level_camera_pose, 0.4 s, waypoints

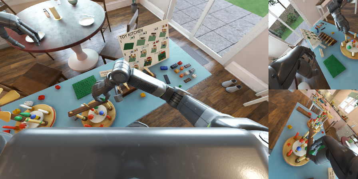R -167 486 198, -8 100 -4, -99 -8 -15, 10, tips 15 33 124, 24 58 125, 6 59 125, -10 43 56, -22 42 51. L -465 283 376, 0 100 0, -91 0 -42, 44, tips 15 -17 124, 24 -76 125, 6 -76 126, -10 -40 66, -21 -39 60. Base. Head 0 62. Camera 705, 0 88 47, 100 0 0
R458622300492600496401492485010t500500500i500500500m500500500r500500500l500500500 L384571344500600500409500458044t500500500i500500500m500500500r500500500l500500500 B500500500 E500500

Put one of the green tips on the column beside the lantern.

R459624300493600495401492485000t502516495i498489496m500493497l500500501 Lt500501500r500501500l501499499
